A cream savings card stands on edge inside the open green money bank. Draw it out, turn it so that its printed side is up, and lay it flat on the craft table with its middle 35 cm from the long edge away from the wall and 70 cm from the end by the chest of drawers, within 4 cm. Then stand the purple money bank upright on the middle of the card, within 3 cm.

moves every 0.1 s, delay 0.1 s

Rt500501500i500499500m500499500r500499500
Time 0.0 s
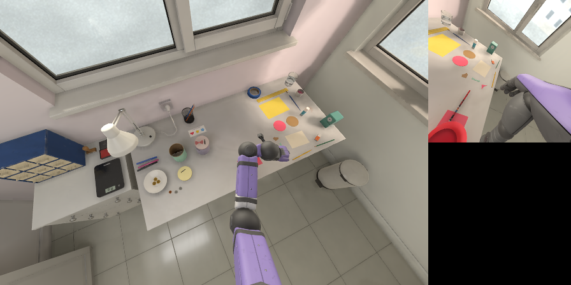C566 R580680311499600505597500523093t515490622i521603619m504605623r487605619l472601598e526635237

R496500500500499500500t500509500i500492502m500491500r500491500l500494503
R490499501501496500500t500512500i500490503m500488500r500488500l500492504
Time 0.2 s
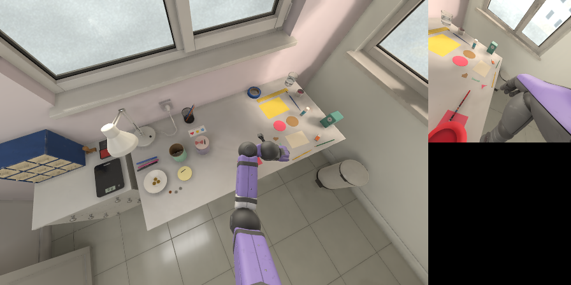C566 R580680311499600505597500523093t515491622i521603619m504604623r487605620l472601598e526635237

R479498501503492499500t500511500m500488500r500489500l500492504
R467497502504488498500t500511500i500492502m500488500r500490500l501494503
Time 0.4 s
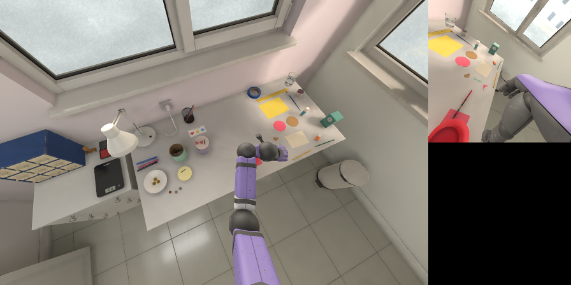C566 R576680312499600506596499528079t515501622i521595622m504594623r488594620l472594602e524636234

R458497502505484498500t500511500i500490501m500488500r500489500l501494503
R454496503506482498500t500510500i500489501m500488500r500489500l501491503
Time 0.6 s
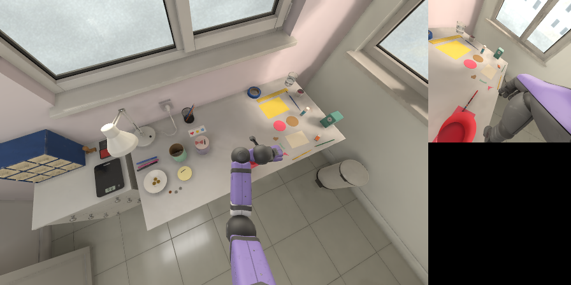C566 R569679312500600509593497535070t515505622i521591622m504589623r488590620l472592603e523638231

R453496502506482499500t500507500i500488500m500488500r500490500l500490503
R452496504507482499500t500506500i500488500m500488500r500489500l500490503
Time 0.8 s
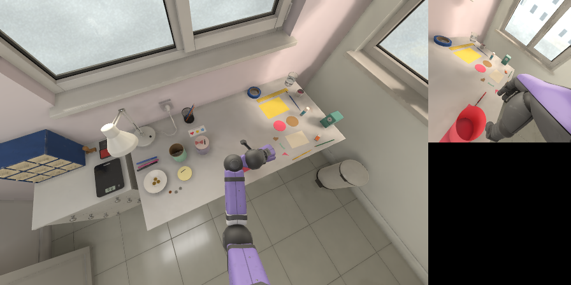C566 R560678313500599513588494547056t515511622i521584623m504582623r488583620l473587605e520641224

R454496504506482500500t500505500i500488500m500488500r500488500l500490502
R454496502506482500500t500506500i500488500m500488500r500487500l500490501
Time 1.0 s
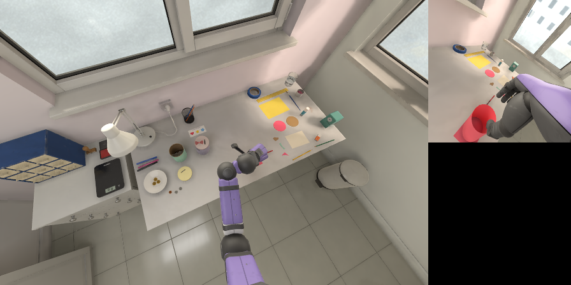C566 R550677314499598517581490558046t515515622i521576623m504574623r488577620l472580607e518643217

R454495504506482501500t500507500i500490500m500494500r500493499l500488501
R454496503505481502500t500508500i500495500m500496500r500494500l500492500
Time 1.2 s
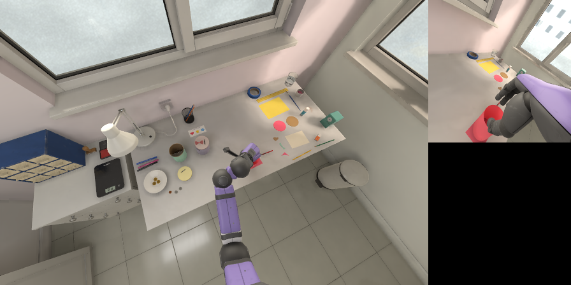C566 R540676315497598521573488568035t515518622i521569623m504567623r488569620l472574608e517644211

R454496504505481502500t500508500i500496500r500497500l500494500
R454496504504481503500t500502500i500499500
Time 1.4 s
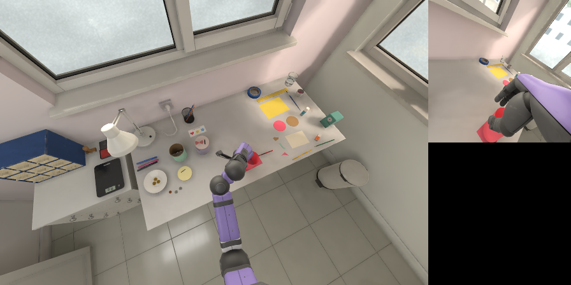C566 R530676316493597523563486577028t515523622i521566623m504565623r488566620l472568608e517645206

R455496504504481503500t501510497i500493499m500496499
R456496505503481504500t500505500i500499500m500499500
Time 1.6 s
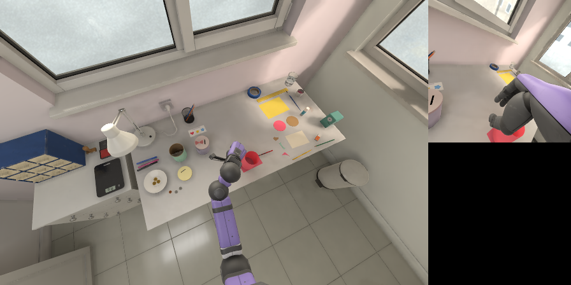C566 R518675317487596525549485586023t515526622i521564623m504564623r488565620l472566608e518646200

R455496504502481504500t500509498i500496499m500498499
R455496505502481504500t501515495i499493498m500496498
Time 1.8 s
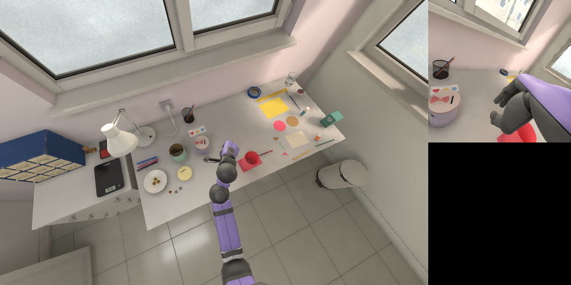C566 R511674317482595524541485590017t516530621i521562623m504563623r488565620l472566608e518646199

R455496505502481505500t500500501i500502500m500501500
R456496505501481505500
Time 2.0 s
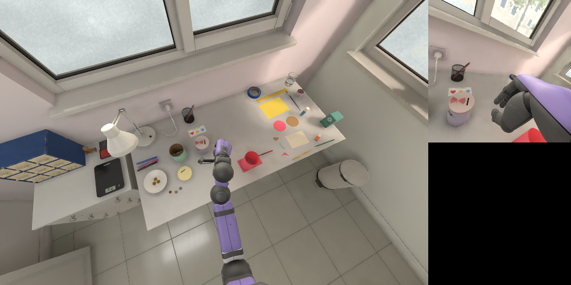C566 R501673318477595523528484595006t516538619i521558622m504561622r488565620l472566608e519646199

R456495505500481505500t499492503
R456496506499481505500
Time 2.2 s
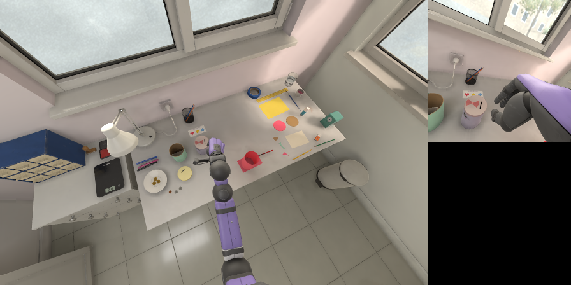C566 R491672319471594520516484597015t515533622i521563622m504563622r488565620l472566608e519646200

R457496506498481505500
R456496507497481505500
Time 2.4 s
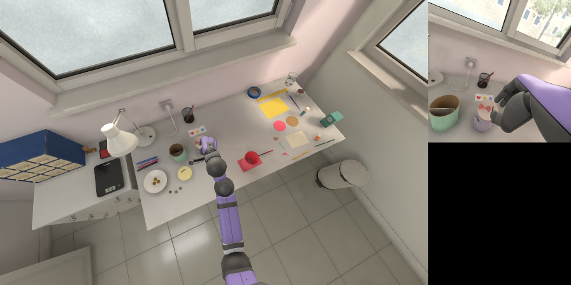C566 R482671320466593515503485599017t515531622i521564623m504564623r488565620l472566608e518646204

R456496507497482504500
R456496507496482504500
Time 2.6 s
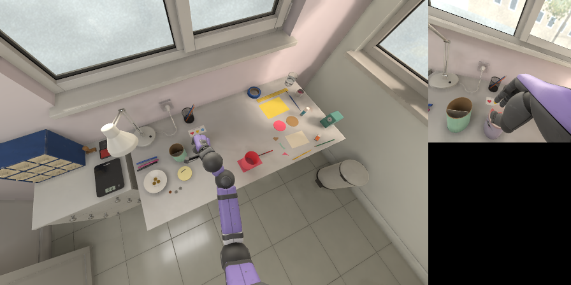C566 R473671321462592508490487599018t515531622i521564623m504564623r488565620l472566608e518645211

R456496507496481504500
R457495508495481504500
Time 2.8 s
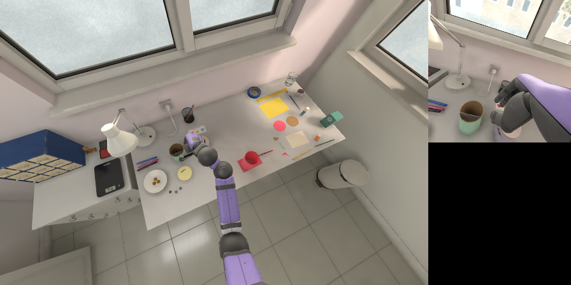C566 R463670321459591501477489597018t515531622i521564623m504564623r488565620l472566608e517642218

R458496507495482503500
R459496507495482503500
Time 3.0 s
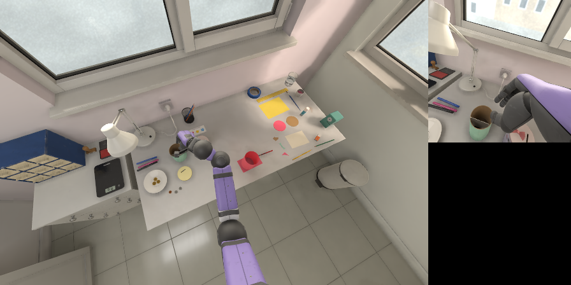C566 R454669322458590492465492593018t515531622i521564623m504564623r488565620l472566608e515639228

R466496505496485502500
R477496505497490502500
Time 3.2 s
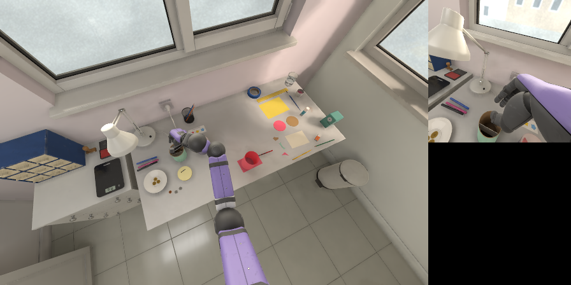C566 R445668323458589483453494588018t515531622i521564623m504564623r488565620l472566608e513634237

R488499502498495501500
R495499501
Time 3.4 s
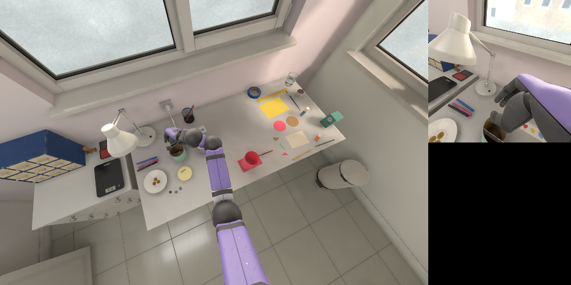C566 R441668324458588479448495585018t515531622i521564623m504564623r488565620l472566608e511630244

hold
hold
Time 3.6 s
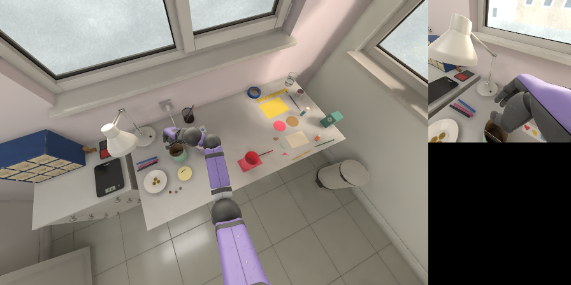C566 R441667324458588479447495585018t515531622i521564623m504564623r488565620l472566608e510629244

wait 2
R500501500
R500505500e500504500
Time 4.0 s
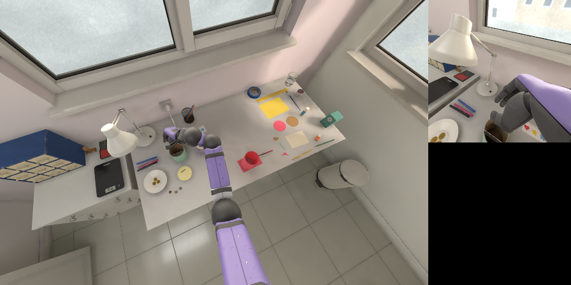C566 R441667324458588479448495585018t515531622i521564623m504564623r488565620l472566608e510630244

R500511500e500511500
R500518500e500518500
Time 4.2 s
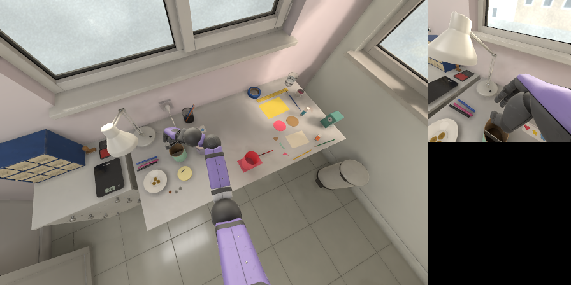C566 R441668324458588479448495585018t515531622i521564623m504564623r488565620l472566608e510629244

R500524500e500522499
R500528500e500523499
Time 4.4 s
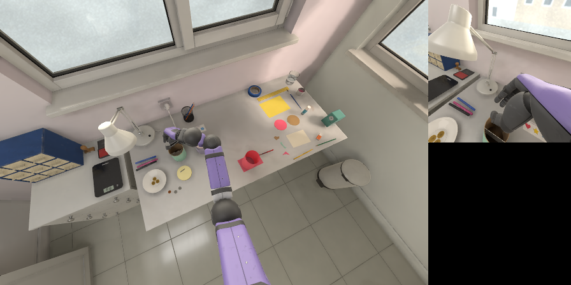C566 R441668324458588479448495585018t515531622i521564623m504564623r488565620l472566608e510628244

R500525500e500522499
R500521500e500521500
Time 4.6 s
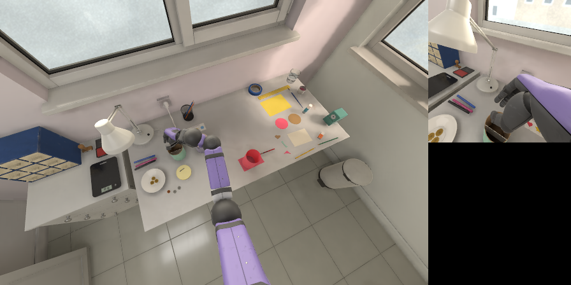C566 R441670324458588479448495585018t515531622i521564623m504564623r488565620l472566608e510629244

R500520500e500521500
R500521500e500521500
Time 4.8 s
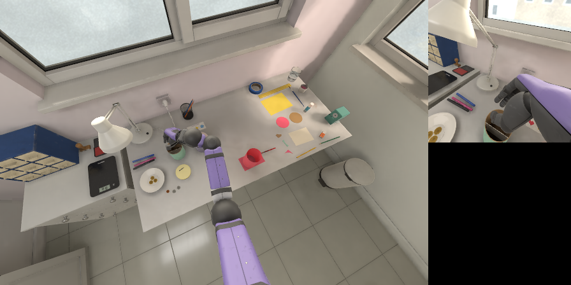C566 R441669324458588479448495585018t515531622i521564623m504564623r488565620l472566608e510629244

R500520500e500521500
R500520500e500521500
